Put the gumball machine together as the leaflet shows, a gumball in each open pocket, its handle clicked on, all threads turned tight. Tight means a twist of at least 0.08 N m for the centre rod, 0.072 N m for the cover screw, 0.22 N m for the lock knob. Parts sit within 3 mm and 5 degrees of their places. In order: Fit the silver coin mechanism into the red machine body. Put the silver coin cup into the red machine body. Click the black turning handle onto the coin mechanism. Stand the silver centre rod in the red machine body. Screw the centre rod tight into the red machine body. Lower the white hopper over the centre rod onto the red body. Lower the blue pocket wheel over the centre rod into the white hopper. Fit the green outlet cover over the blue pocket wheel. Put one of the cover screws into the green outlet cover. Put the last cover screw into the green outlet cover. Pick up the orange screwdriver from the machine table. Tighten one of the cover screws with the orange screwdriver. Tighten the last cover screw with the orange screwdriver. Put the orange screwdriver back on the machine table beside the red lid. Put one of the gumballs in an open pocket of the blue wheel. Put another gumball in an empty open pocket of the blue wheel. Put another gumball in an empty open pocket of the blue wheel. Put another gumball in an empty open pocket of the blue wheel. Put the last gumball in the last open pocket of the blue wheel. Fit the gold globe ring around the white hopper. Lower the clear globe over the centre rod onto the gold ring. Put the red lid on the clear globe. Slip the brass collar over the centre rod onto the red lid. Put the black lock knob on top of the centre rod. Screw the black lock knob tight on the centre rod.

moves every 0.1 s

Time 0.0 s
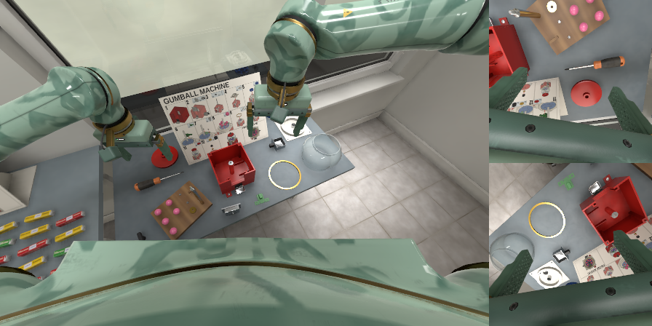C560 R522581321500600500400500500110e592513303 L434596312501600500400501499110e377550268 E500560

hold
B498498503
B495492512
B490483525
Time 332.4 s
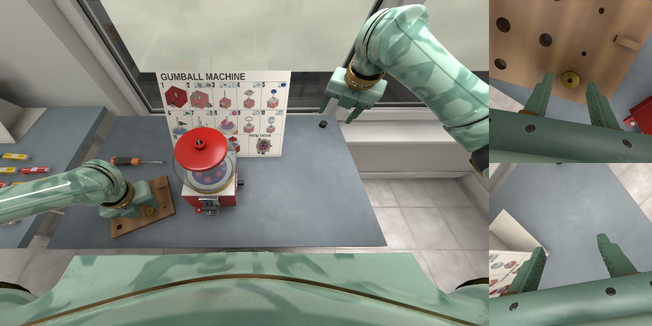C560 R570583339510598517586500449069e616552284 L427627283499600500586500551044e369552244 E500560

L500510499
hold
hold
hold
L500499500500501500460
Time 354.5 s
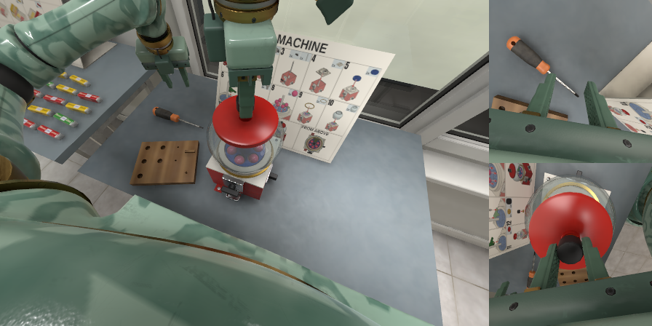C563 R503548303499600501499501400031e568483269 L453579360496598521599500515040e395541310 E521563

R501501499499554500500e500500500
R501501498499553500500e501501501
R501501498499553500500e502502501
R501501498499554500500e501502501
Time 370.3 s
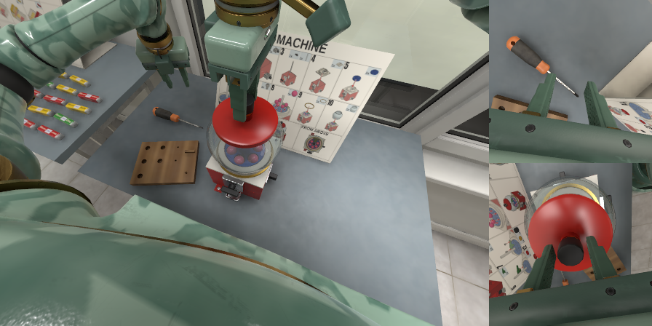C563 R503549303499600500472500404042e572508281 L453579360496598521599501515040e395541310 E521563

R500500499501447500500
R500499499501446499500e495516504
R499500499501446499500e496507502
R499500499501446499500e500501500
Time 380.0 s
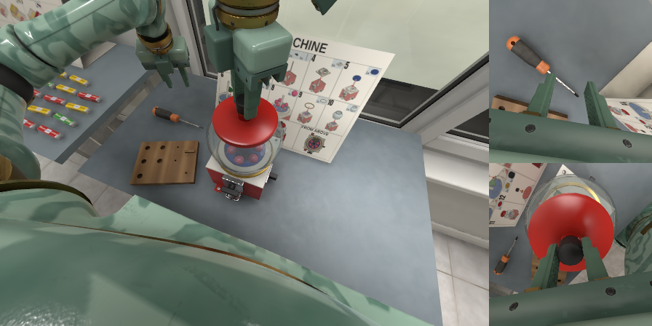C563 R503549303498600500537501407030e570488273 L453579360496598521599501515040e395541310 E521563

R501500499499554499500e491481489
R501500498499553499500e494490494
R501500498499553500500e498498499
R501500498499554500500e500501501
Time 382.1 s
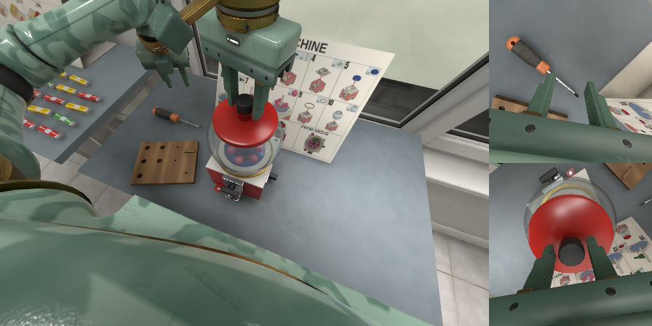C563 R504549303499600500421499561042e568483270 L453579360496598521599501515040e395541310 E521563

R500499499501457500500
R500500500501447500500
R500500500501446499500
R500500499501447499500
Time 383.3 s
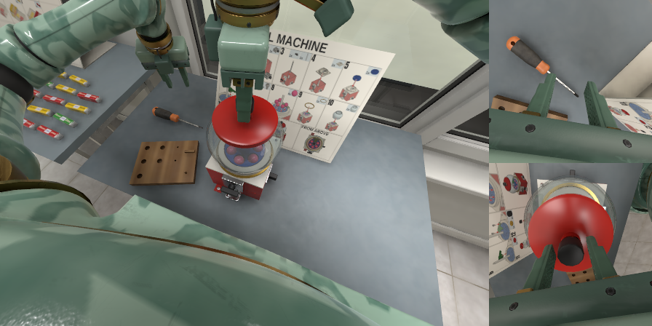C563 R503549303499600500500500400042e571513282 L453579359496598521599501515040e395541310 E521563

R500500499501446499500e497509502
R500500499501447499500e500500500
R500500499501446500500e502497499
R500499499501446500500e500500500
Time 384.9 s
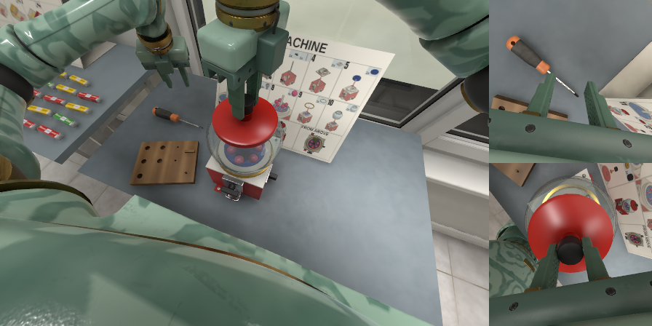C563 R503549303499600500559501581031e570517283 L453579360496598521599501515040e395541310 E521563

hold
hold
R500499499500521500500
R500499499500543500500
R500499499500553500500
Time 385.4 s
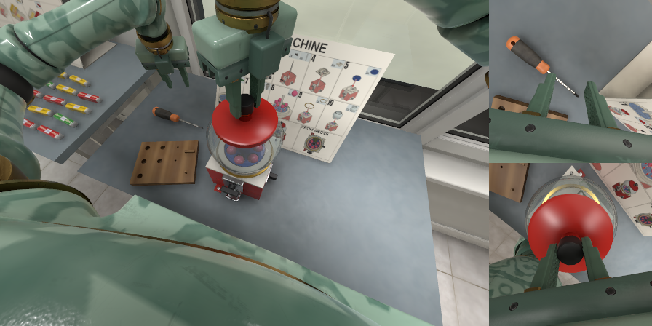C563 R503549303499600500580501560031e571513282 L453579360496598521599501515040e395541310 E521563

R500499499500553500500
R500499499499553500500
R500500499499552500500
R500500499499552500500
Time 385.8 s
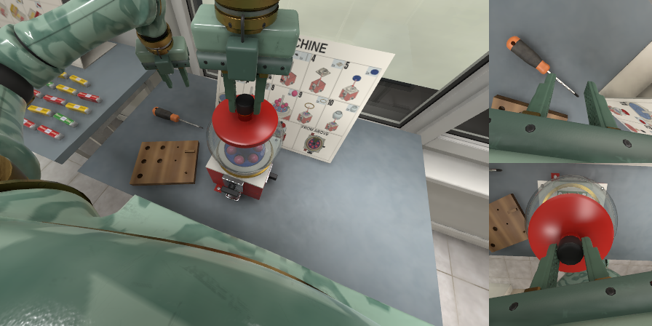C563 R503549303499600501598501479031e572502279 L453579360496598521599501515040e395541310 E521563

R500500499499553500500
R500500499499552500500
R501500499499552500500
R501500499499552500500
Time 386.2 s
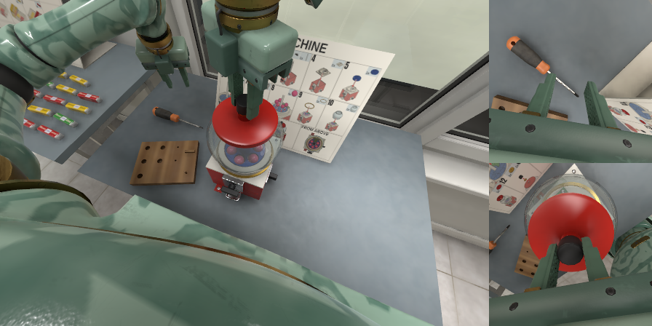C563 R503549303499600500557501418031e571492275 L453579360496598521599500515040e395541310 E521563

R501500499499550499500
R501500499499537499500
R501500499500520499500
R501500499500509500500
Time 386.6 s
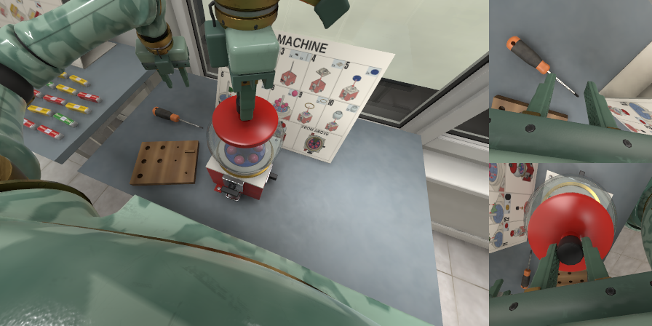C563 R503549303499600501516501401031e569485271 L453579360496598521599500515040e395541310 E521563

hold
hold
R501500498499512500500
R501500498499526500500e496493496
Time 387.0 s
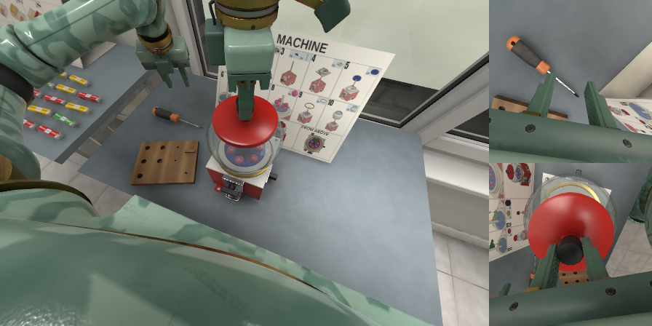C563 R503549303499600501506501400031e568484270 L453579360496598521599500515040e395541310 E521563

R501500498499532499500e497495497
R501500498499532499500e499500500
R501500498499533500500
R501500498499533500500e500500500
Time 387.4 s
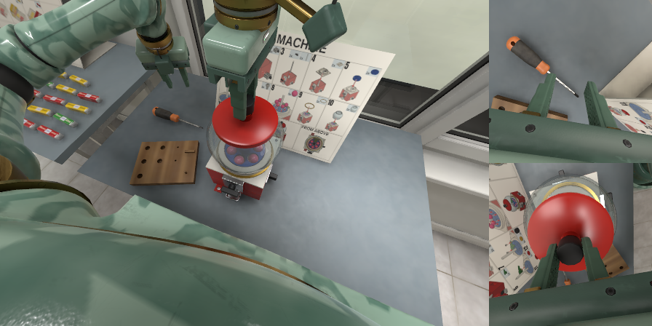C563 R503549303499600501455501411031e567482269 L453579359496598521599500515040e395541310 E521563

R501500498499533500500e501503502
R501500498499531500500e501502501
R501500498499520500500
hold
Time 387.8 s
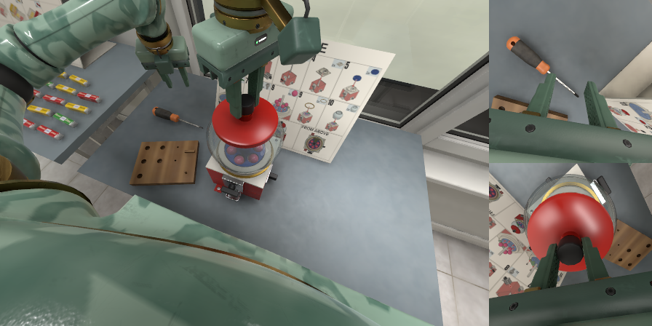C563 R503549303500600501427501432031e567482269 L453579359496598521599500515040e395541310 E521563

hold
hold
R501500497499513500500e503504503
R501500497499526500500
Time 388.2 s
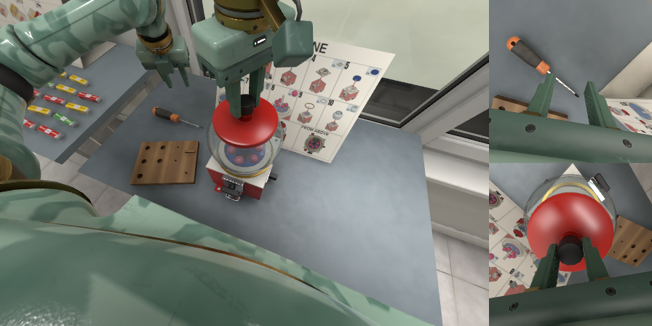C563 R503549303500600501418501442031e567483269 L453580360496598521599500515040e395541310 E521563

R501500498499532501500e501500500
R501500497499532501500e502503502
R501500497499533501500e501504503
R500500497499531501500e501504503
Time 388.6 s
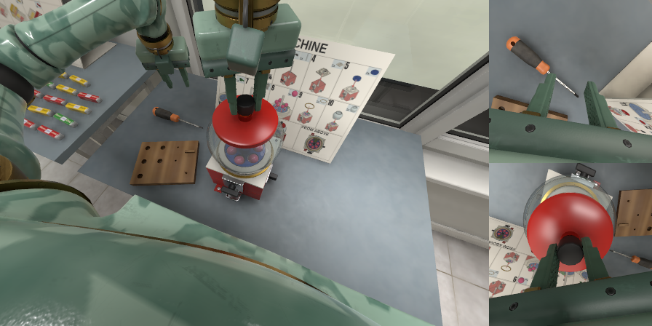C563 R504549303500600501401500485031e567482269 L453580360496598521599500515040e395541310 E521563

R500500497499519500500
R500500497499508501500
hold
hold
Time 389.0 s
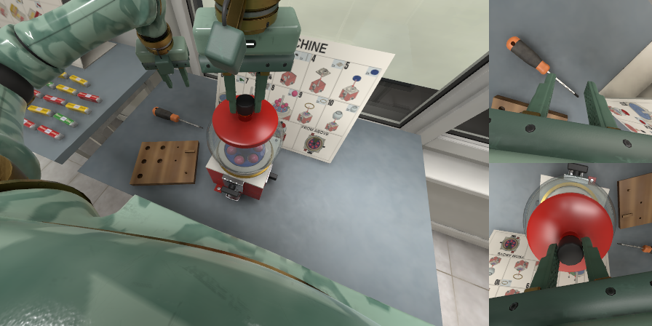C563 R504549303500600501400500497031e568483269 L453580360496598521599500515040e395541310 E521563

R500499497499507500500
R500499497499514500500e502501500
R500499498499518500500e503504502
R500499498499517500500
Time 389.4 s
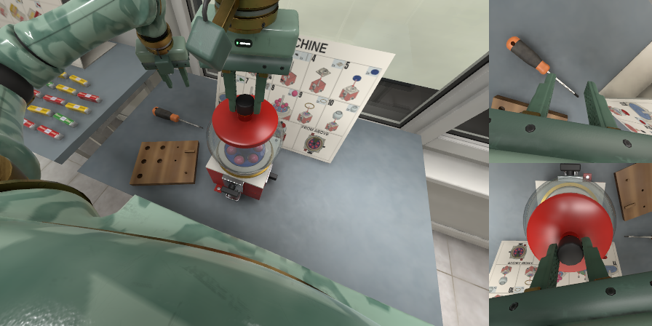C563 R503549303500600500401500516031e568483269 L453579359496598521599501515040e395541310 E521563

R500499497500511500500
hold
hold
R500499499500500500500
hold
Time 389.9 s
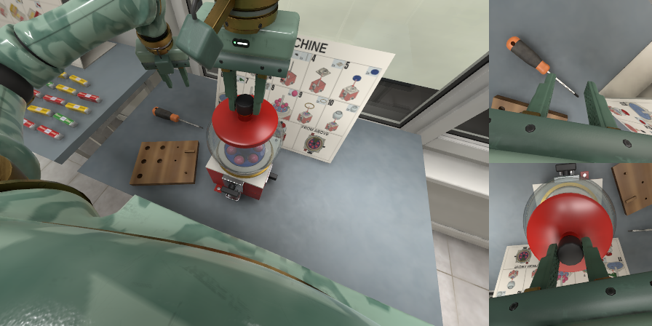C563 R503549303500600501403500523031e567482269 L453579360496598521599501515040e395541310 E521563

hold
hold
R500499499500500500519
hold
hold
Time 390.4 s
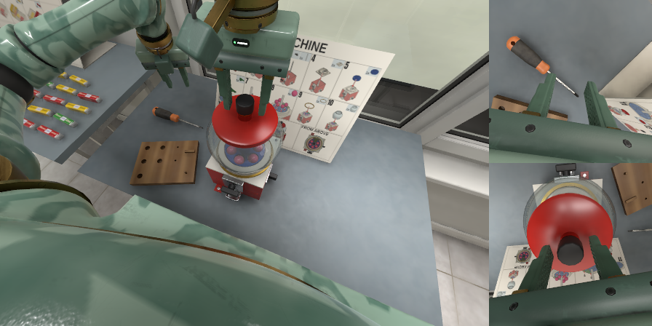C563 R503549303500600501403500523050e567482269 L453579360496598521599501515040e395541310 E521563

hold
R500499499
R500492498e501500500
R500482498e504501500
R504474499499497500500
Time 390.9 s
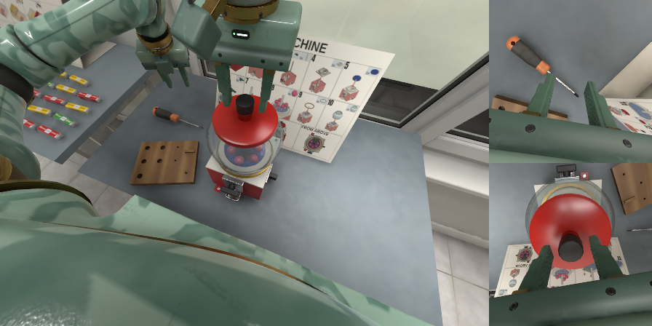C563 R503546303500600501403500523050e568482269 L453579360496598521599501515040e395541310 E521563

R510472499499493500500
R526480499499482498500
R544491498499470497500
R556503498498463496500
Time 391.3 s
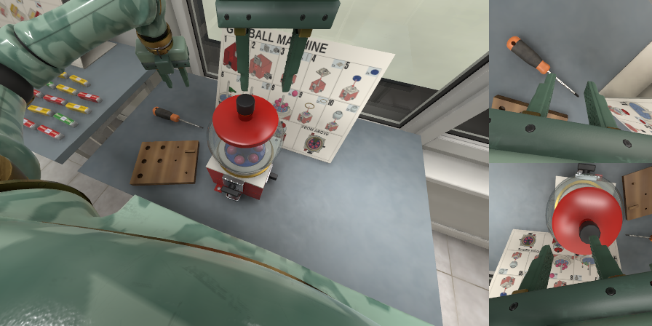C563 R511538303501600500400501505050e577483267 L453579360496598521599500515040e395541310 E521563

R558511498497461496500
R556516499497461495500
R555519499497460495500
R555522498498460495500
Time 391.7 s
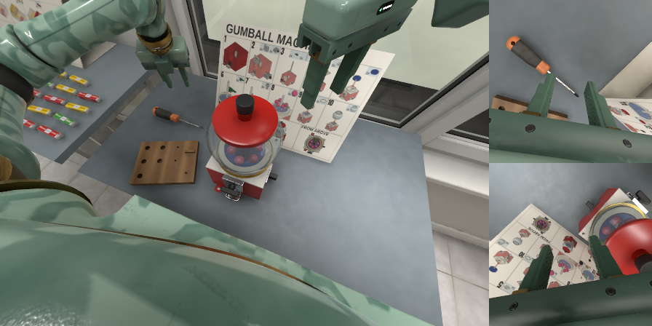C563 R537543302508600499417506445050e595494266 L453579360496598521599500515040e395541310 E521563

R555524498498460495500
R554524499498460495500
R553524499497460495500
R553524499498461495500
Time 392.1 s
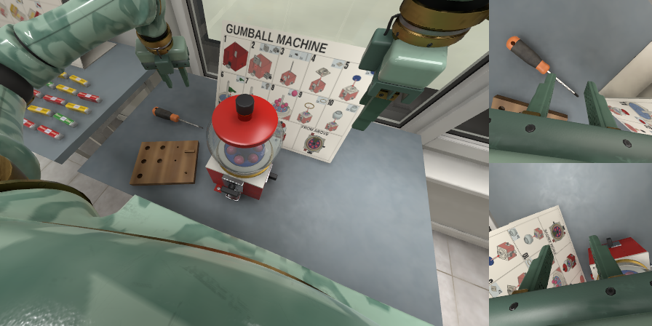C563 R559553302513599502460507409050e611509260 L453579360496598521599500515040e395541310 E521563

R554525499498460495500
R553525499498460495500
R553524499498461495500e525537469
R552524500498461495500e522537467
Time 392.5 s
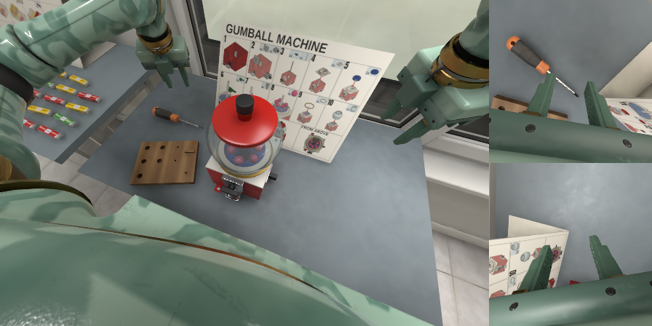C563 R581564302516598507516505401050e624526249 L453579360496598521599500515040e395541310 E521563

R551523500498461495500e517540468
R542520500498468496500e511537473
R532515499499477497500
R519509499500486498500
